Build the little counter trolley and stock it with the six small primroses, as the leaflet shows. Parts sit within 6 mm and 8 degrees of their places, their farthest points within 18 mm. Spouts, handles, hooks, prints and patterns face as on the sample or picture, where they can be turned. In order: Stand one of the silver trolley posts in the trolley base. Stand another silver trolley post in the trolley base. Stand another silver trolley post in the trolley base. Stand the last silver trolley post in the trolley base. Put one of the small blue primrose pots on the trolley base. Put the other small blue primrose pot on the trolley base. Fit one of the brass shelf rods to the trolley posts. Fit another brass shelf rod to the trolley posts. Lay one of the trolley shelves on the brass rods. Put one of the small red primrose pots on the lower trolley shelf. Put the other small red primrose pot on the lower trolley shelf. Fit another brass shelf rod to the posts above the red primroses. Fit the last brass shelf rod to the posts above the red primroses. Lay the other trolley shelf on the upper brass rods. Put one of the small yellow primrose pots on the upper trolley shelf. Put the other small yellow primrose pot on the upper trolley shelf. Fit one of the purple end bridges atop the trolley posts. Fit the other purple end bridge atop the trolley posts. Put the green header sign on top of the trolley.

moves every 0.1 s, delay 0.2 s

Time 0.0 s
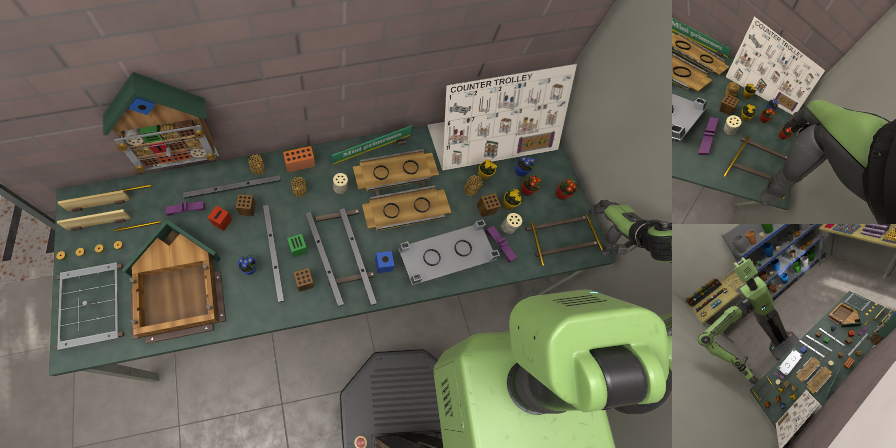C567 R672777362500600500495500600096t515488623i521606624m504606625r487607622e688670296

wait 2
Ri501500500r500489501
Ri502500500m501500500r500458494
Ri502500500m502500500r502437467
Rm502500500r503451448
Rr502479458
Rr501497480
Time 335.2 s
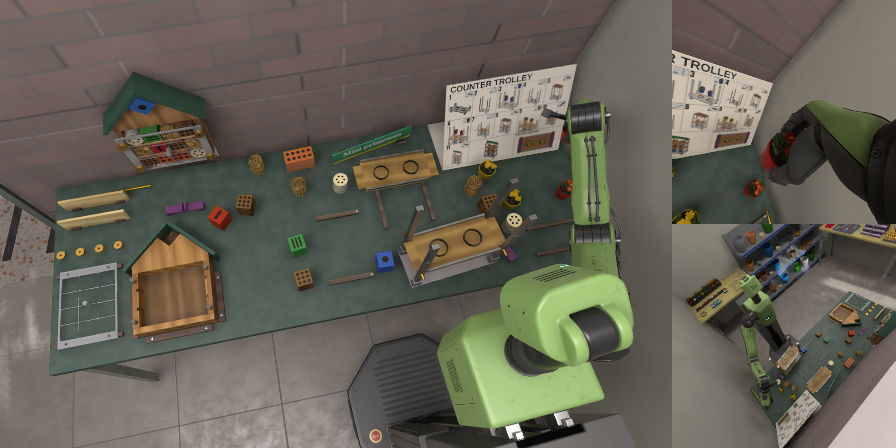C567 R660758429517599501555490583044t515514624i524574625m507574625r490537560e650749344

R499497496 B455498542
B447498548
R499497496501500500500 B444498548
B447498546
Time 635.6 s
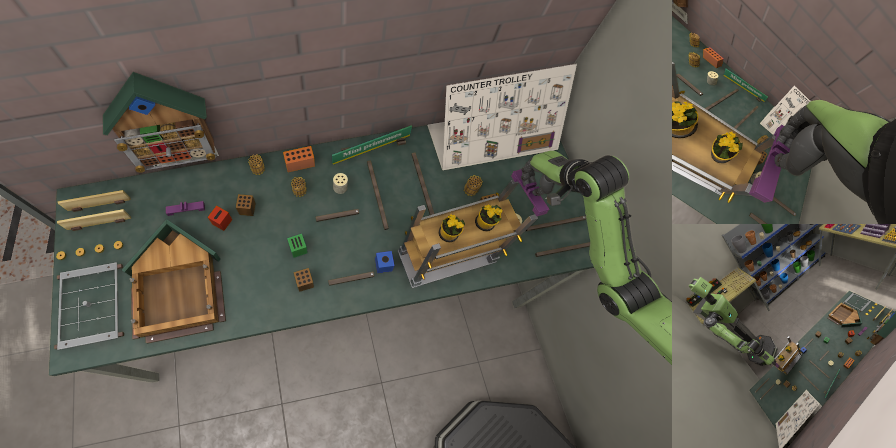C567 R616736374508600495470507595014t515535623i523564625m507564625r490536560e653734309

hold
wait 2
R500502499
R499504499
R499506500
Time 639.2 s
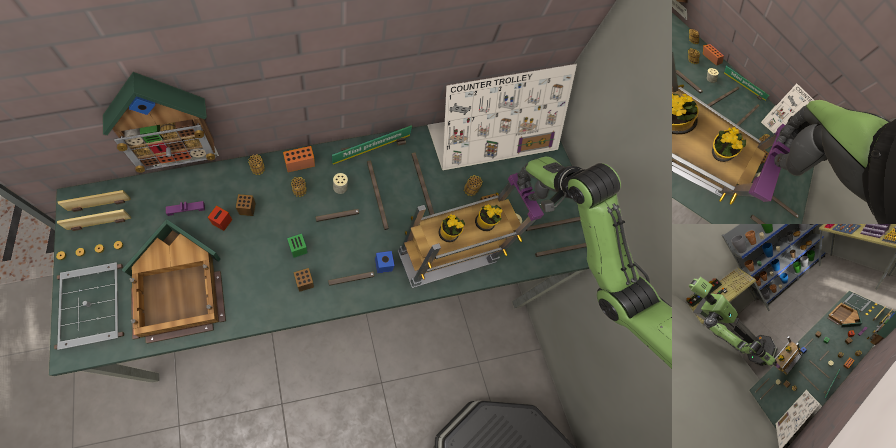C567 R615743374508600496470507595014t515535623i523564625m507564624r490536560e654738308

R500502500501500500500
R500502500501500501500
R500503499501500501500
R500503499501500501500
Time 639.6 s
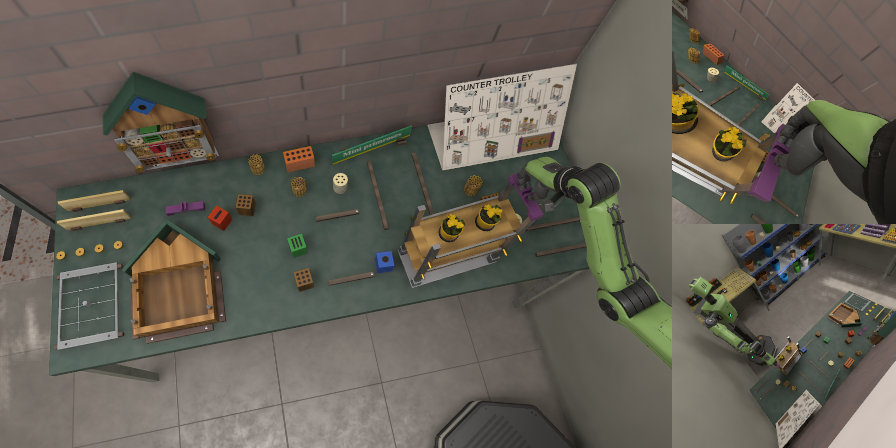C567 R615743374508600496470506595014t515535624i523564625m507564624r490536560e655738307

R500503500501500501500
R500503500501500500500
R500503499501500500500
R500503499501500501500
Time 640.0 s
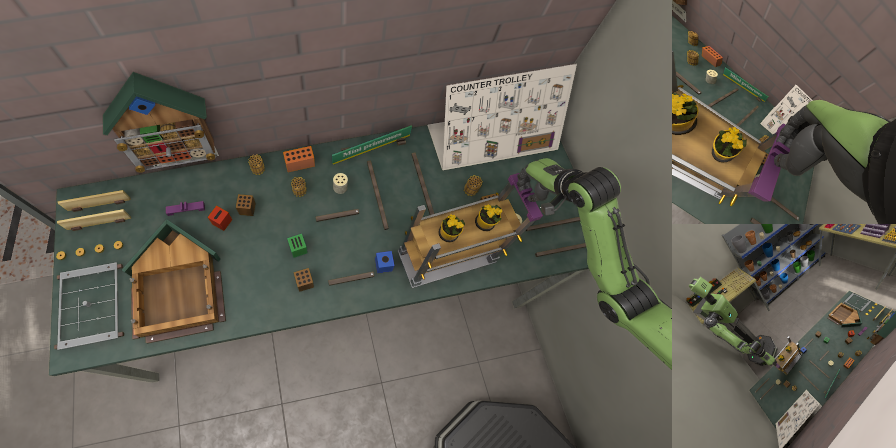C567 R615743373507600498470504595014t515535624i523564625m507563624r490536560e655740307

R500503500
R500502500501500500500
hold
hold
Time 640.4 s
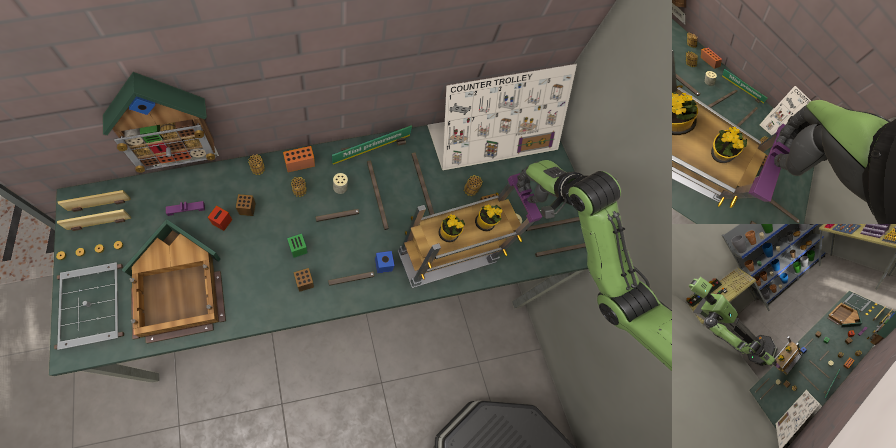C567 R615744373506600501470501595014t515535624i523563625m507563624r490536560e656742306

hold
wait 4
R500502500
R500504499
R500506499500500500500
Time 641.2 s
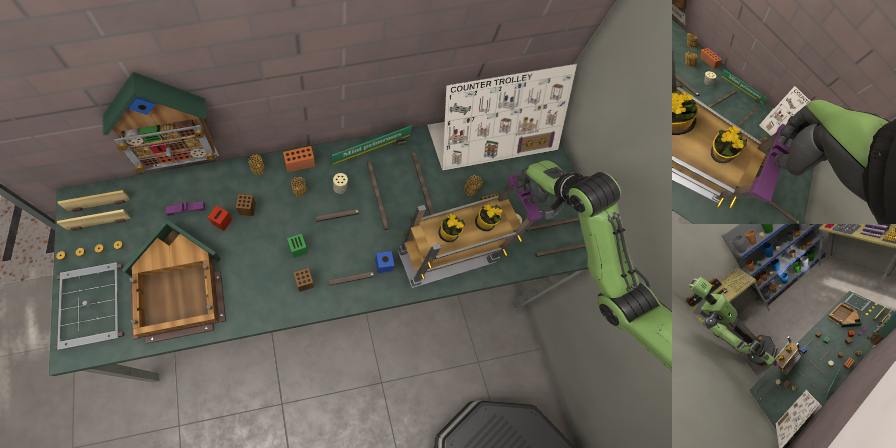C567 R615744373506600501470501595014t515535624i523563625m507563624r490536560e657742306

R499505499
hold
hold
hold
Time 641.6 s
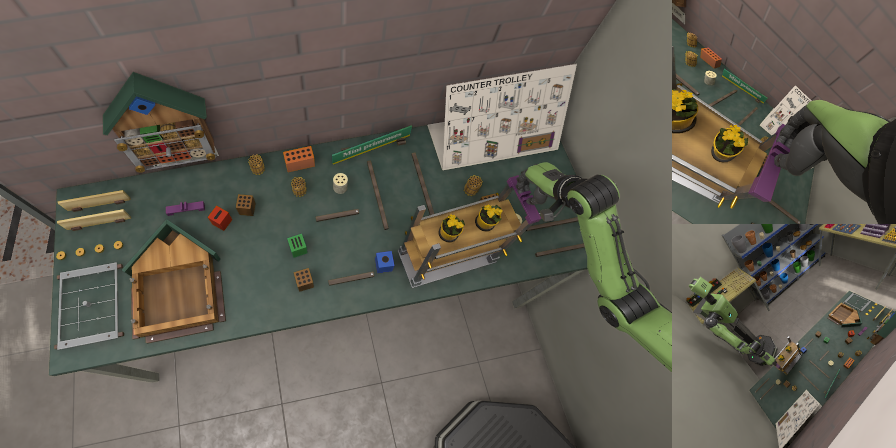C567 R615746373506600501470500595014t515535624i523564625m507563624r490536560e657743305

R500500500
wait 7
Rt497494499i500509499m501509499
Rt495482499i500508499m501508498
Rt496482499i499508499m502508498
Rt497487500i500510500m501510500
Rt500501501i499505501m498505502
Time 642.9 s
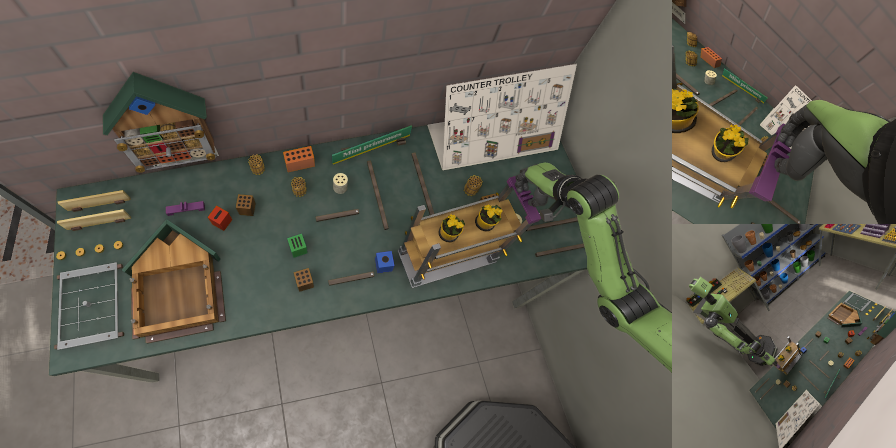C567 R615746373506600501470501595035t511521623i523571624m509571622r490536560e657743305

Rt500507501m496501503
Ri499499501
Rt500505500i499499501m498498501
hold
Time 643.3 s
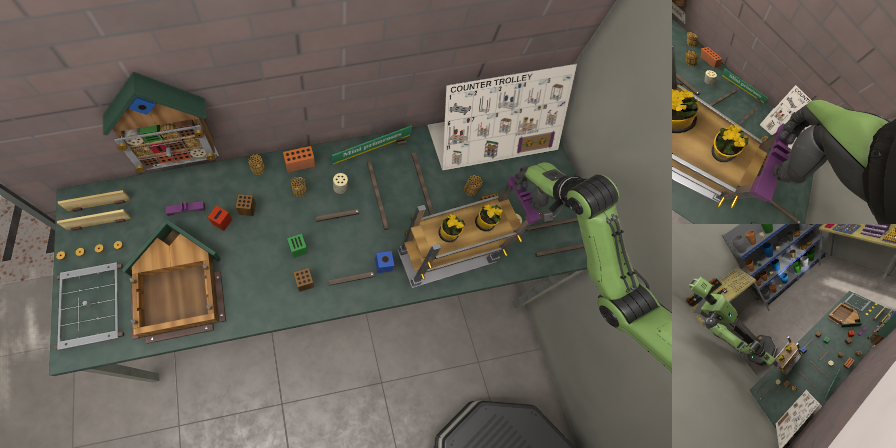C567 R615746373506600501470501595037t510523624i522576625m505575625r490536560e657743305

Ri499499500
Ri499499500m499500500
hold
R500499500
R500495500i501500500
R500489500
R500482499500501501500
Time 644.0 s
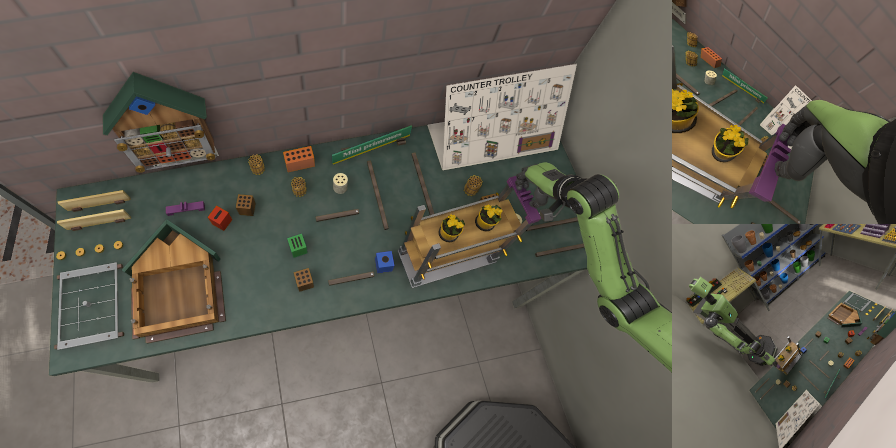C567 R615746373506600501470501595034t511526624i520575625m504574625r490536560e657742305

R500476500
R503471502499501500500
R508472505498502499500
R522487512495506497500
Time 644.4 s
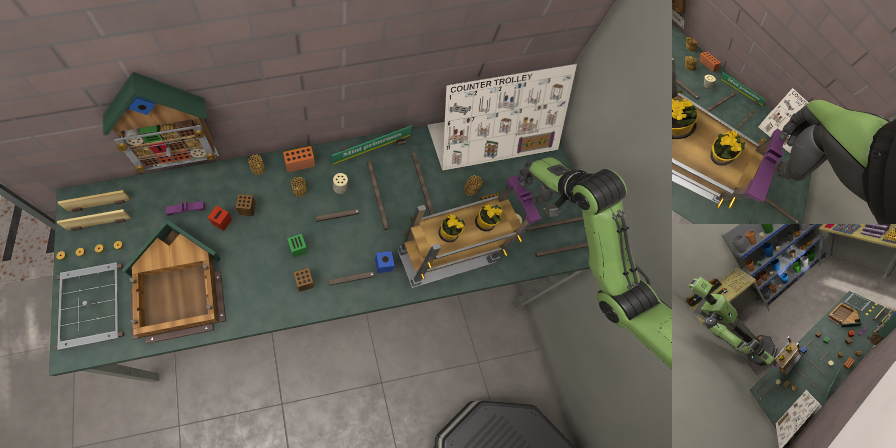C567 R615737373505600501470501596034t511526624i521575625m504574625r490536560e655737308

R536505518493510494500
R543515520493512494500
R545517518493512494500
R546517515494512494500
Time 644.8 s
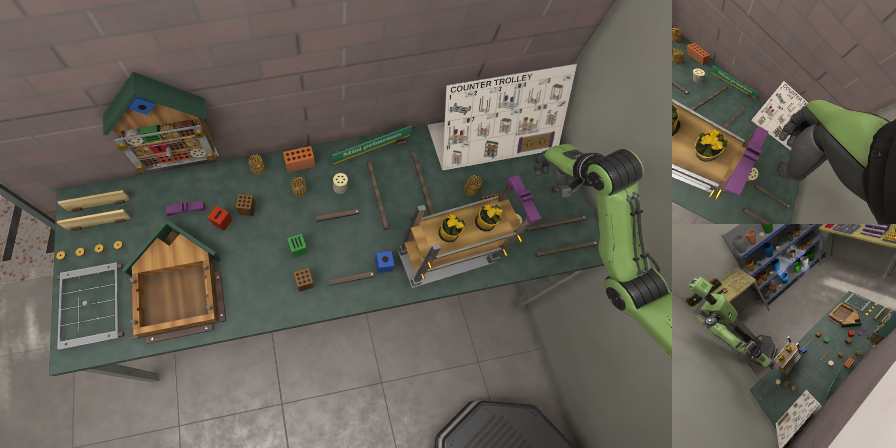C567 R627734378510599492481510598034t511526624i521575625m504574625r490536560e660731313

R547515513495512494500
R548513511495513494500
R549512509495513495500
R549511508496513495500
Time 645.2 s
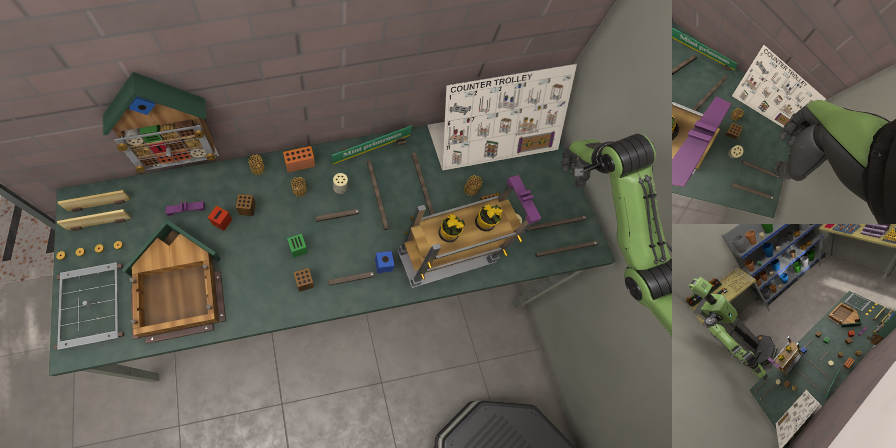C567 R644740383516597482498518598034t511526624i521575625m504574625r490536560e668730316

R546509506497512495500
R539505503498510496500
R531503501498508497500
R521502500499506498500
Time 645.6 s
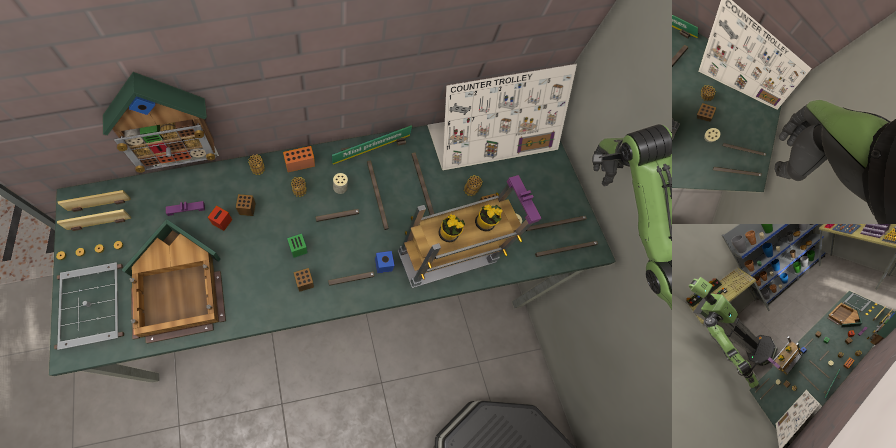C567 R667745386518594472520525595034t511526624i521575625m504574625r490536560e680728318

R513501500500503498500
R506500500500501499500
hold
hold
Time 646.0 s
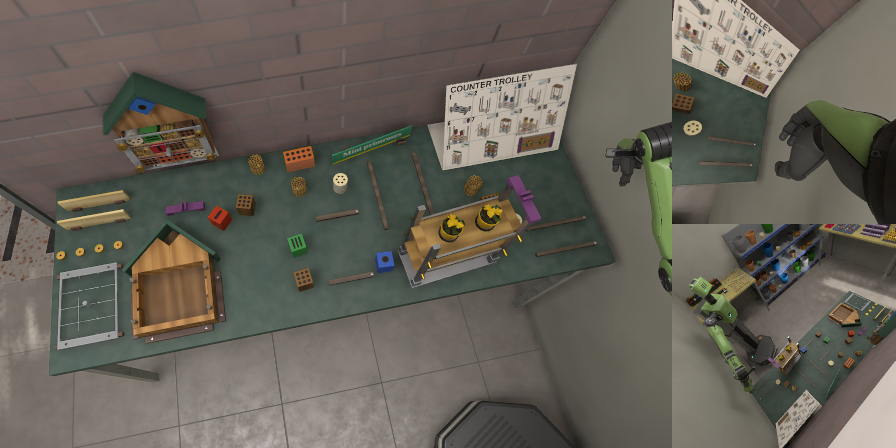C567 R675746386519593469527525593034t511526624i521575625m504574625r490536560e684727318

hold
B502500501
B506500505
B512500512
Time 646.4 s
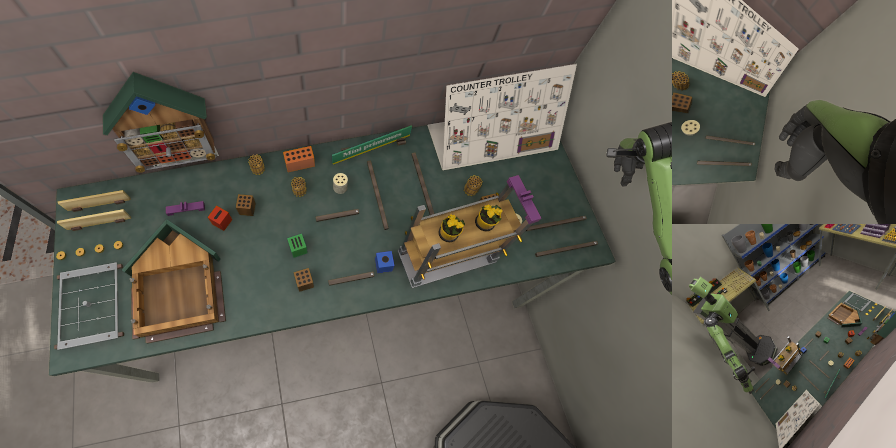C567 R675745386519593469527525593034t511526624i521575625m504574625r490536560e684727318

B520500518
B527501524
R496502501 B533501530
B538501535
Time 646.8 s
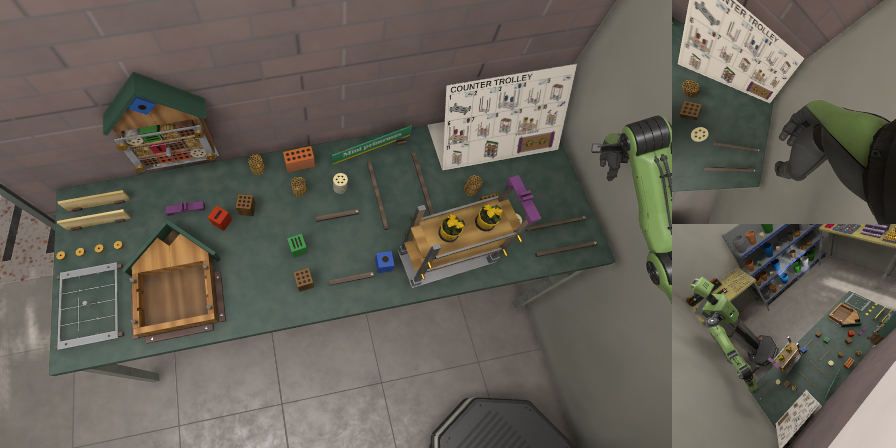C567 R661745393520593470523525594034t510526624i521575625m504574625r490536560e673727325

B544502538
B550502544
B555502548
R497500501 B559503551
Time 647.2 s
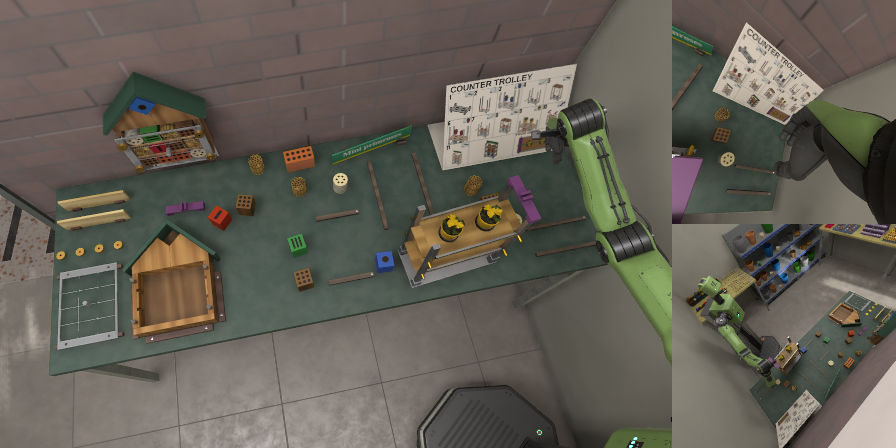C567 R625746404523593473512525596034t510526624i521575625m504574625r490536560e645727339

B563503556
B567504558
B569504561
R498500499 B571504562
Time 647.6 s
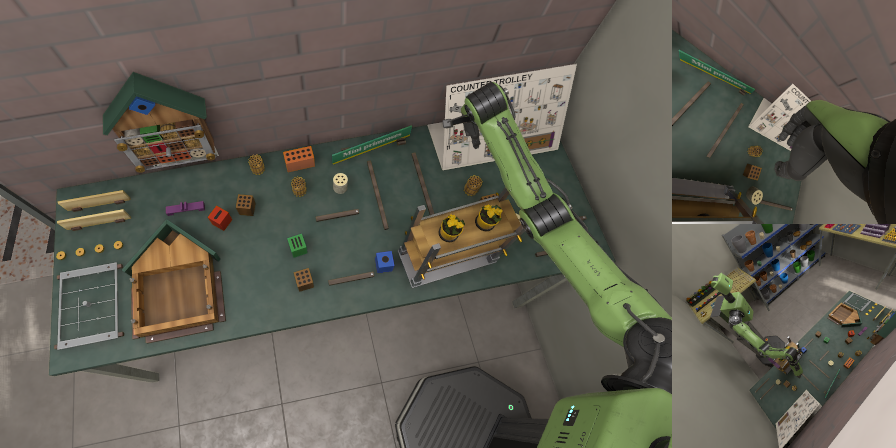C567 R580746414527593476498526597034t510526624i521575625m504574625r490536560e614727350

B572504563
B573505565
B574505565
R499499498 B574505563
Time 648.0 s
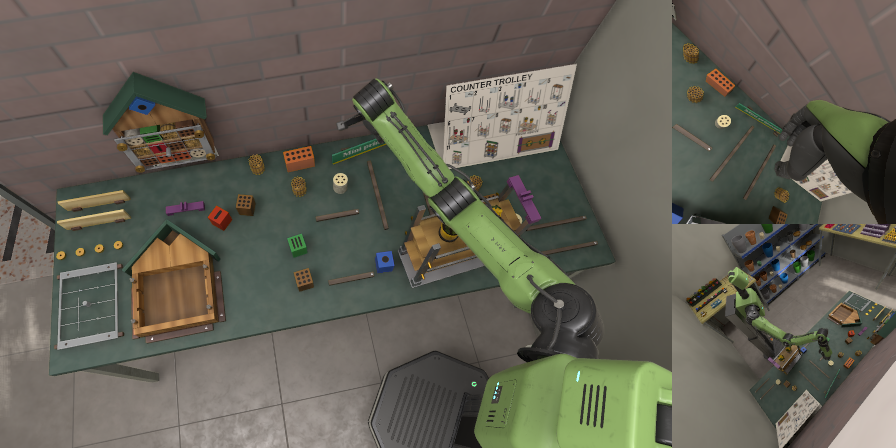C567 R510746416531593482477526594034t510526624i521575625m504574625r490536560e552727361

B572504562
B571505561
B568504559
B565504557
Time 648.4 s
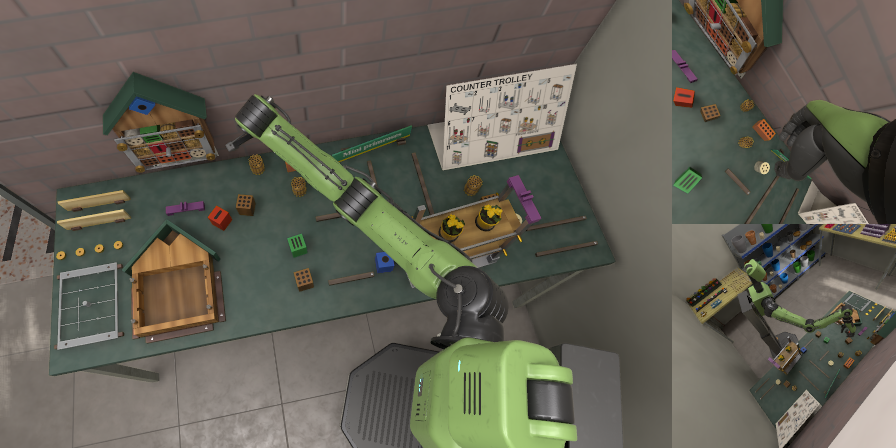C567 R456746406534593488462526589034t510526624i521575625m504574625r490536560e513727360

B562504553
B558503551
B553503545
B548503541
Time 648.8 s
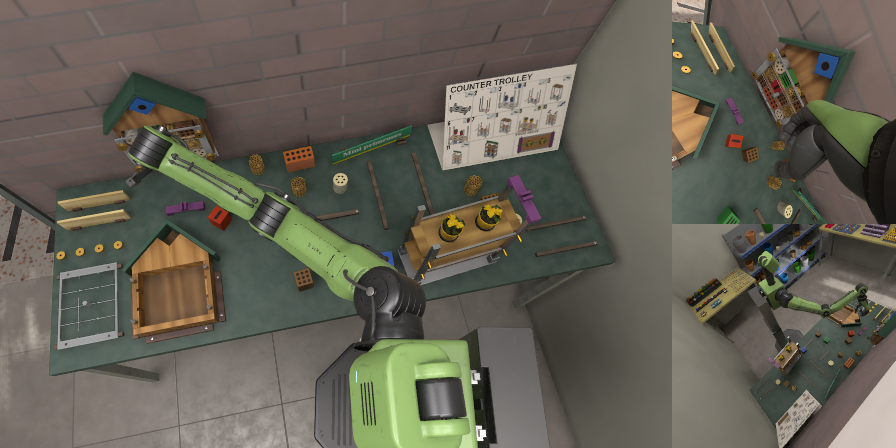C567 R398746385536593494446526580034t510526624i521575625m504574625r490536560e457727349

R502498500 B543502537
B537502530
R502499501 B531502525
B524501519
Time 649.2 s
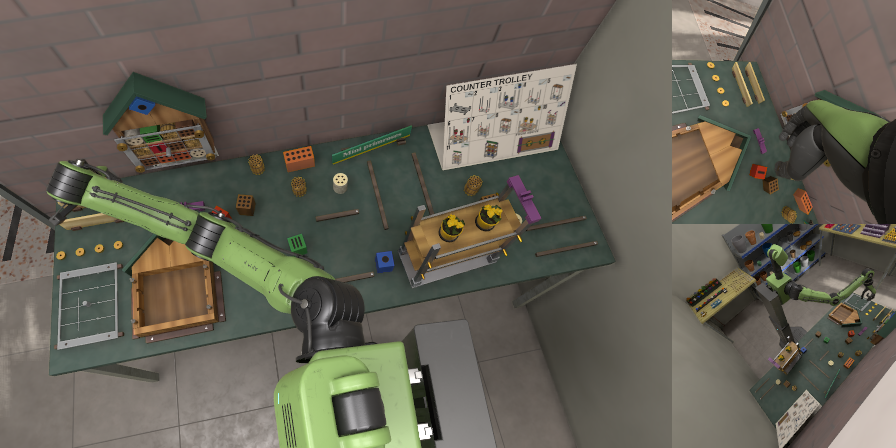C567 R364746366536593499437526573034t510526624i521575625m504574625r490536560e427727337

B517501512
R503498502 B511501508
B505501503
B507501498
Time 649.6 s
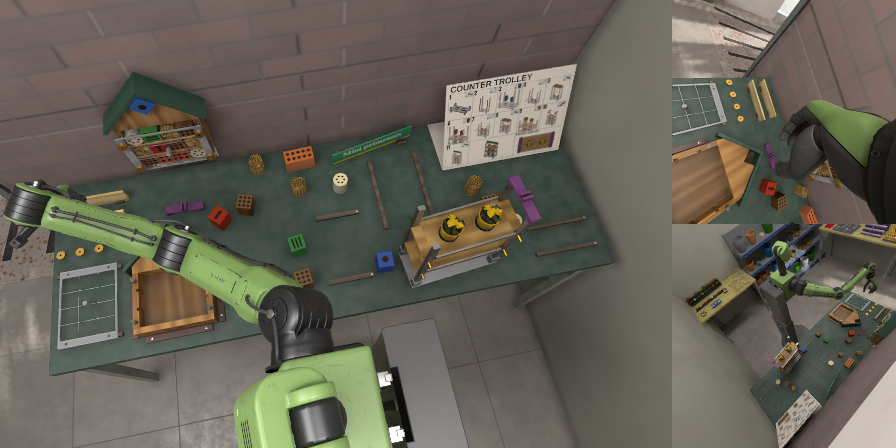C567 R352746358536593501433526570034t510526624i521575625m504574625r490536560e416727332

B516501492
B528500482
B539500470
B549499462
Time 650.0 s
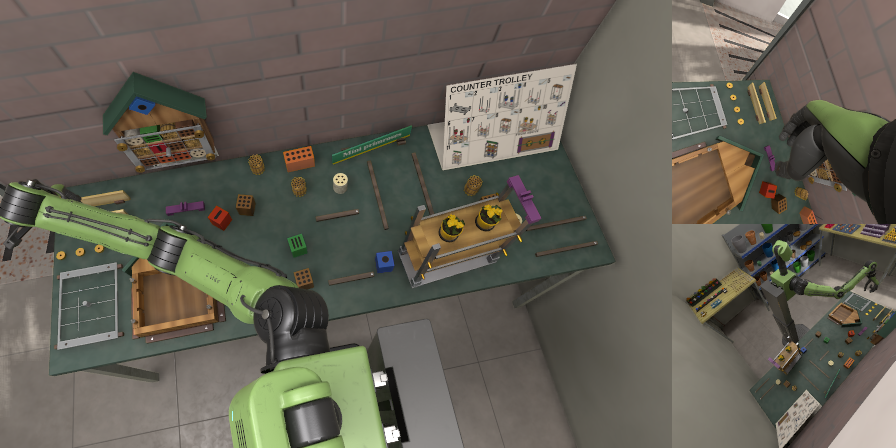C567 R348745359536593500434525571034t510526624i521575625m504574625r490536560e410727332

B557498457
R500500502 B562497452
R500500501 B565496452
B567496452
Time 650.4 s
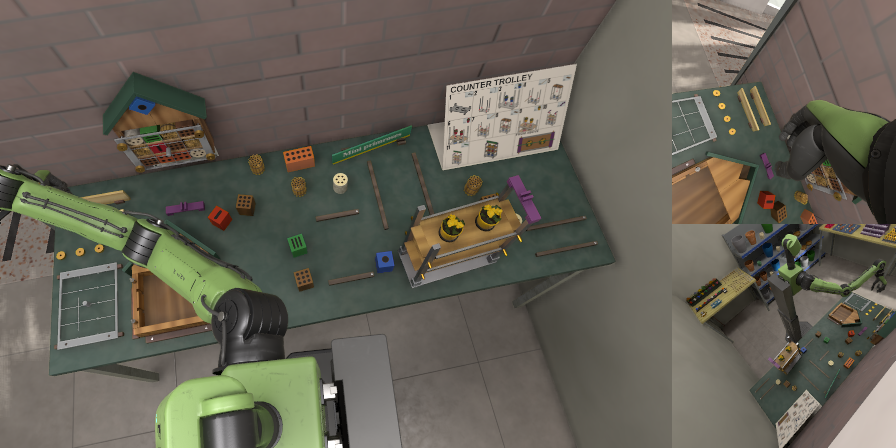C567 R336746372536593496442525577034t510526624i521575625m504574625r490536560e396727338

B566496455
B562496458
B556496462
B549497469
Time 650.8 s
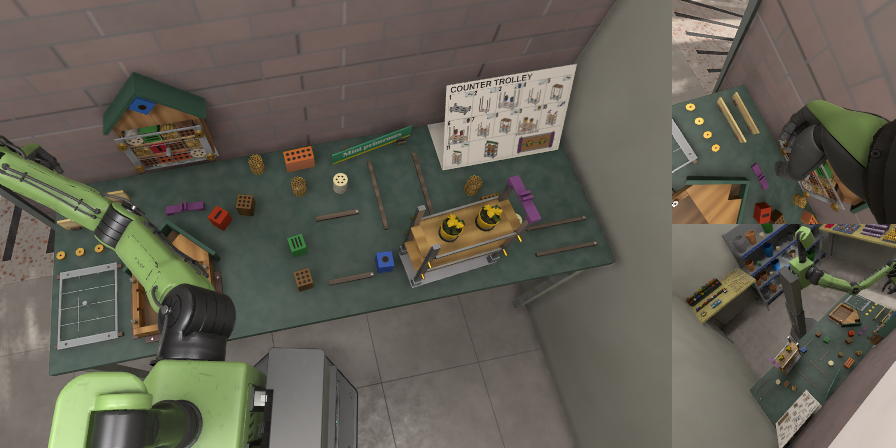C567 R325746389535593492453525584034t510526624i521575625m504574625r490536560e381727348

B540498477
R501499499 B529498484
R501499498 B517498490
hold
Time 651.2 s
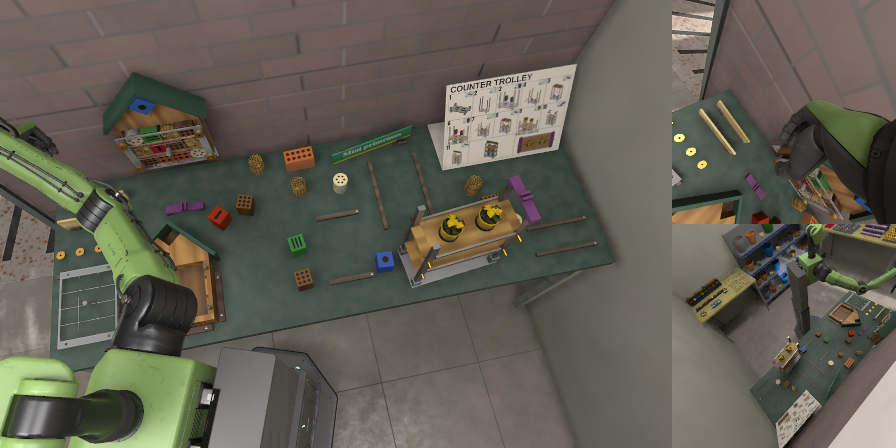C567 R319746400535593489459526588034t510526624i521575625m504574625r490536560e373727354

hold
hold
hold
R498501500
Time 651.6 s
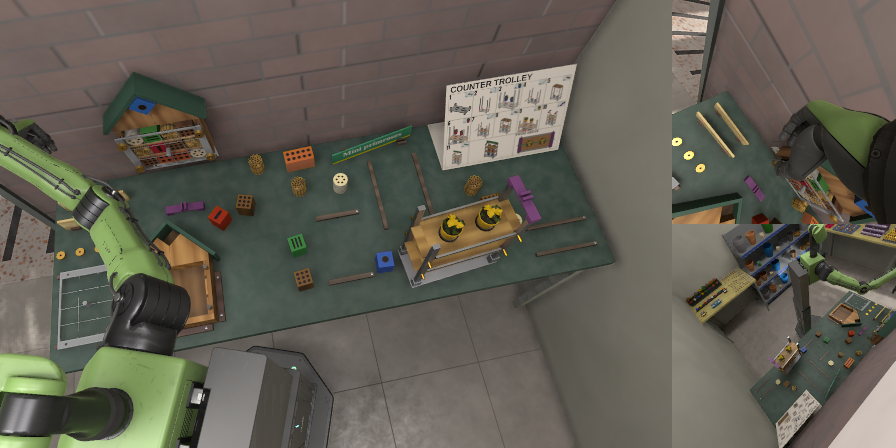C567 R319746401534593489460525588034t510526624i521575625m504574625r490536560e370727355

hold
hold
hold
R501502499500502500500t505498501i502496500m503496500r500504506 B500500500
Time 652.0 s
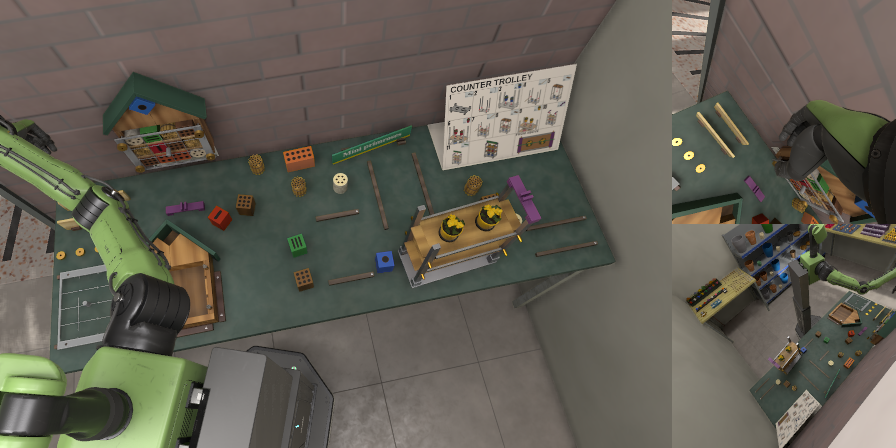C567 R319746401534593489460525588034t510526624i521575625m504574625r490536560e370727355

R500507499500504501500
R501516499499508501500i502496500
R503523499499512501500t501506499i500498500r500501501
R505528498499516501500t500499500i500499500
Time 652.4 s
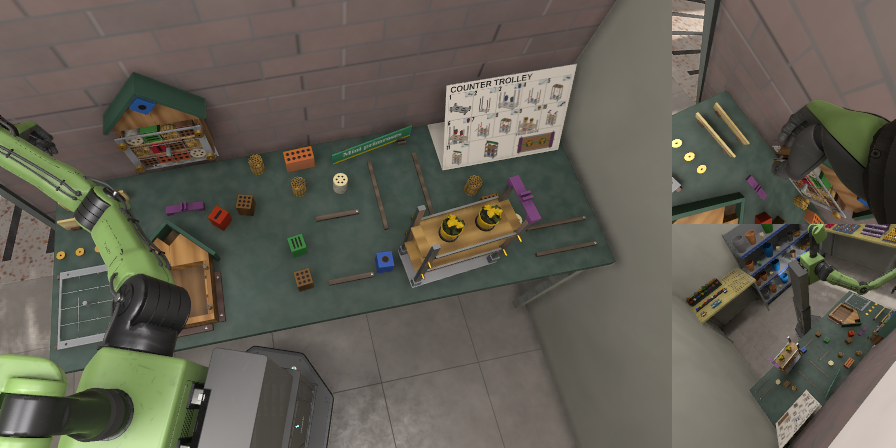C567 R319749401533593486465526590032t515524624i524571625m507570625r490540566e371729355

R507532498499518501500t500499500
R508532498500519501500
R509532499500519501500
R510532499501519501500
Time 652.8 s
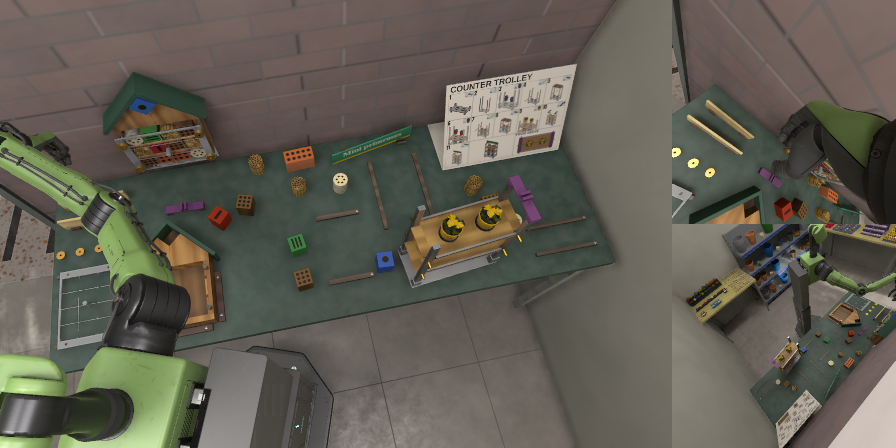C567 R321762400527594478489526596031t515524624i524570625m507570625r490540566e373734354

R512531500502519500500
R514530500502518500500
R514529501503518500500
R515529501504518500500
